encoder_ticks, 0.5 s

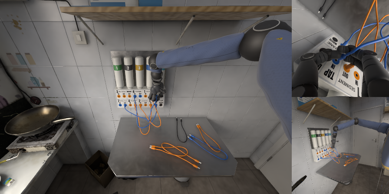R joints 114 12 -117 87 -68 4 32, 919 12 293, 34 -5 -94, -62 74 -27, 0, tips 0 -8 155, 15 0 156, -15 19 161. Torso joints 712. Base. Head 7 31. Camera 144 8 771, 85 11 -51, 13 -99 0
3342,2186,721,3037,1279,2095,2416,0,0,-8,155,15,0,156,-15,19,161,712,0,0,2048,2133,2398

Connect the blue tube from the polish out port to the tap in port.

3339,2186,722,3034,1276,2091,2434,0,0,5,146,15,-9,150,-15,-5,149,712,0,0,2048,2132,2399
